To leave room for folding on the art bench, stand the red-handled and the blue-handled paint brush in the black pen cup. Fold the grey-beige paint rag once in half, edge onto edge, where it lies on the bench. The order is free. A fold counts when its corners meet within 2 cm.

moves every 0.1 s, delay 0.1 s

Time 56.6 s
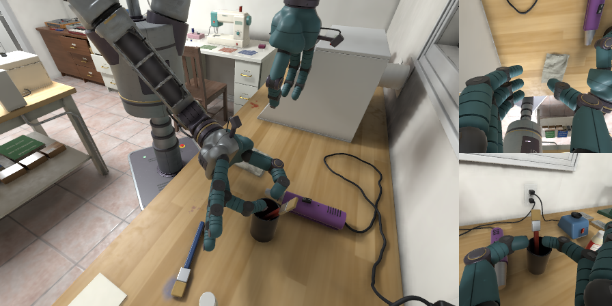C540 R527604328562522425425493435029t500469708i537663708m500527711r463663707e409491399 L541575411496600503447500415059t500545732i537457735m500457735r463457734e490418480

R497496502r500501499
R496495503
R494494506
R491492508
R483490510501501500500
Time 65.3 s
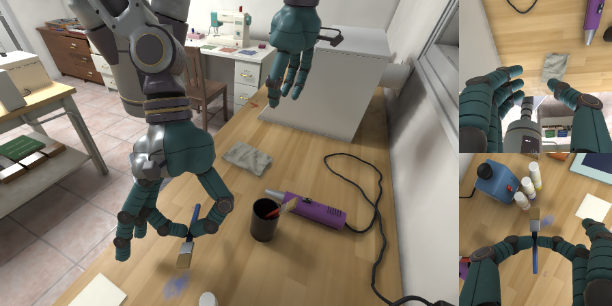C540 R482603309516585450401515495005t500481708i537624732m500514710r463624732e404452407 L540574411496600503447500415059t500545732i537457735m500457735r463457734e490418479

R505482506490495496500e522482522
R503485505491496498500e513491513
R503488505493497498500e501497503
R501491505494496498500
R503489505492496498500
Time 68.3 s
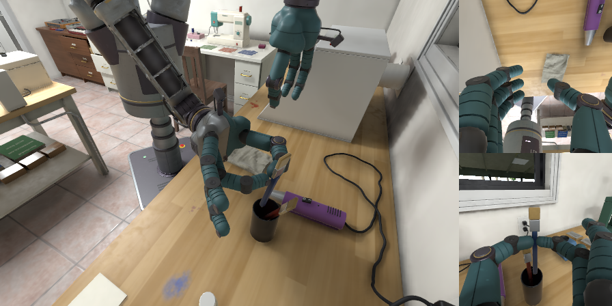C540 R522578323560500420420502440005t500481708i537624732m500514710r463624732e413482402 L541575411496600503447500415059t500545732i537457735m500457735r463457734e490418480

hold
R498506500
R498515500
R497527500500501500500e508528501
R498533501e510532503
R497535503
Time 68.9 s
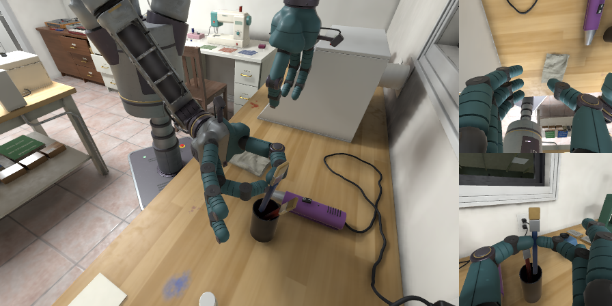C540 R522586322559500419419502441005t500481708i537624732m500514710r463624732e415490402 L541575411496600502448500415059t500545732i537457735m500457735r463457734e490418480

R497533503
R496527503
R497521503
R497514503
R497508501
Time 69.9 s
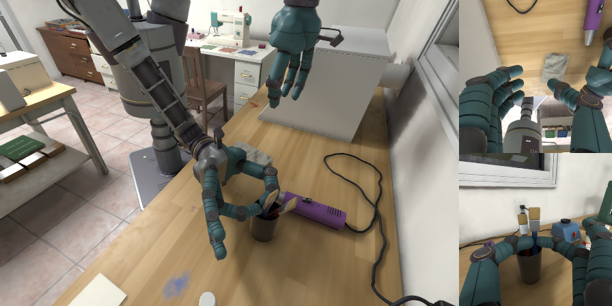C540 R521603324559500419419502441005t500481708i537624732m500514710r463624732e417504403 L541575411496600503447500415059t500545732i537457735m500457735r463457734e490418480

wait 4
Rt500502499m500497499
Rt500500499m500499500
Rt500499500m500501500
Rt500498500m500502500
R499497501t500497500m500503500
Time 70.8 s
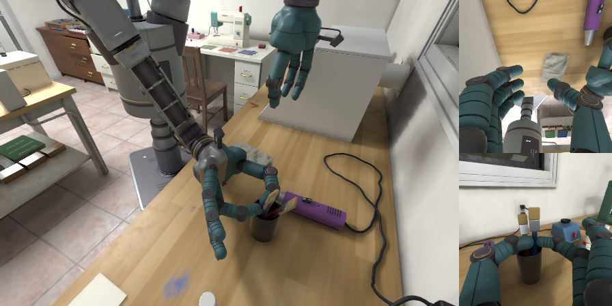C540 R521603324559500419419502441005t500480708i537624732m500514711r463624732e417504403 L541575411496600503447500415059t500545732i537457735m500457735r463457734e490418480

Rt500493500i500518491m500508500r500518491
Rt500488500i500522488m500513500r500526485
Ri500526484m500513500r500530481
Ri500521486r500521485
Ri500516488r500515489
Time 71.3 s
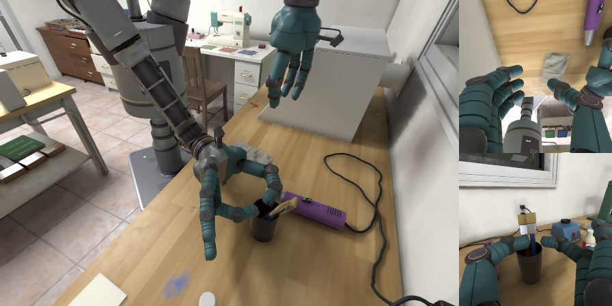C540 R521603324559500419419502441030t500469708i537648719m500528711r463651717e417504403 L541575411496600503447500415059t500545732i537457735m500457735r463457734e490418480

Ri500512491r500509493
Rr500505496
Ri500504497
Ri500501499r500501499
hold
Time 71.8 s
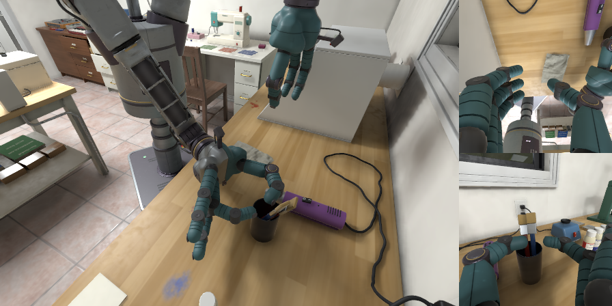C540 R521603324559500419419502441034t500467708i537664707m500530711r463664707e417504403 L541575411496600503447500415059t500545732i537457735m500457735r463457734e490418480

R498498501
R497497502
R496495503
R495494505
R492493508
R488492513
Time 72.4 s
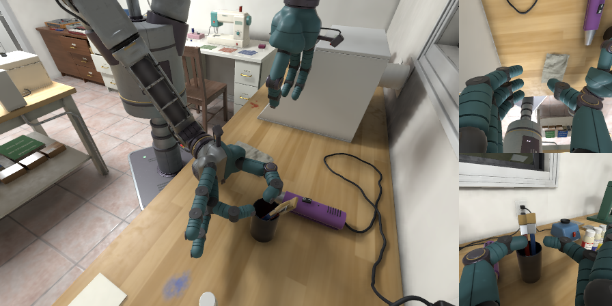C540 R520602325559500419419502441034t500467708i537664707m500530711r463664707e416502402 L541575411496600503447500415059t500545732i537457735m500457735r463457734e490418480

R483489518
R478486524
R473483529e494482497
R472481532e495482498
R473480531e494482498
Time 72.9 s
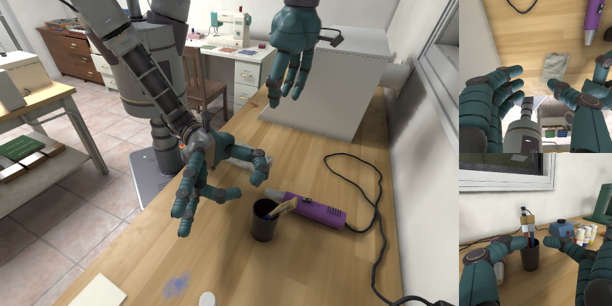C540 R510596337559501419419502441034t500467708i537664707m500530711r463664707e413491401 L541575411496600503447500415059t500545732i537457735m500457735r463457734e490417479

R476483528e494488498
R479483523e496490499
R484486519
R488490514
R492493509
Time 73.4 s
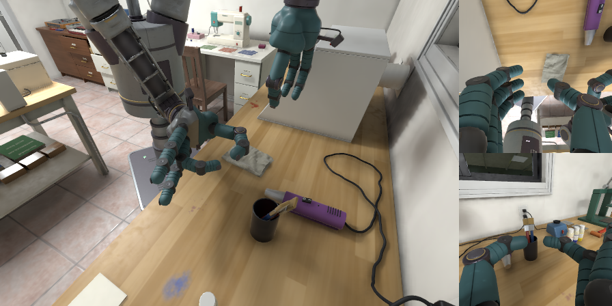C540 R500589349559501419419502441034t500467708i537664707m500530711r463664707e410484400 L541575411496600503447500415059t500545732i537457735m500457735r463457734e490418479

R496495504
hold
hold
hold
hold
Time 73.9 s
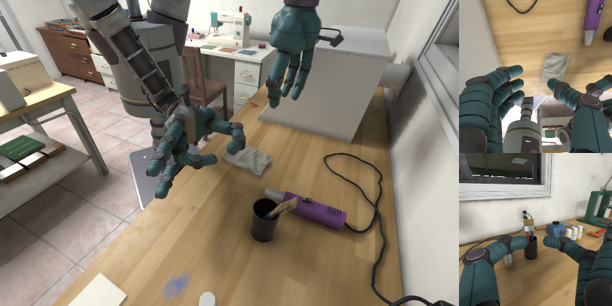C540 R499588350559500419419502441034t500467708i537664707m500530711r463664707e410484400 L541575411496600503447500415059t500545732i537457735m500457735r463457734e490418479

hold
hold
hold
hold
hold
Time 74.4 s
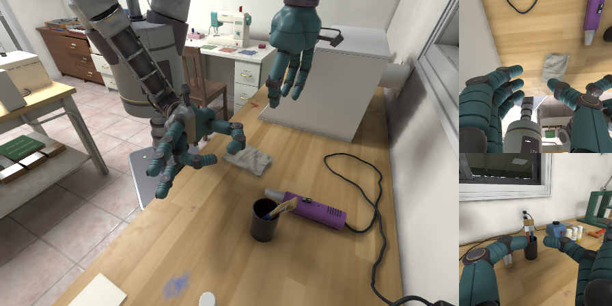C540 R499588350559500419419502441034t500467708i537664707m500530711r463664707e410484400 L541575411496600503447500415059t500545732i537457735m500457735r463457734e490418479

hold
hold
hold
hold
hold
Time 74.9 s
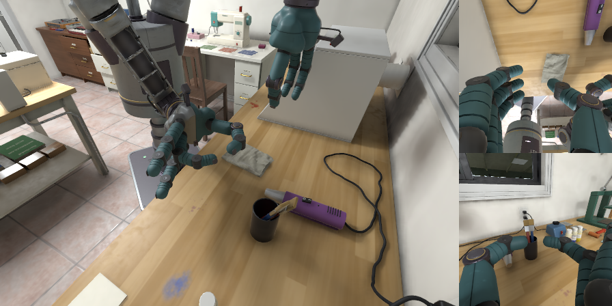C540 R499588350559500419419502441034t500467708i537664707m500530711r463664707e410484400 L541575411496600503447500415059t500545732i537457735m500457735r463457734e490418479

done
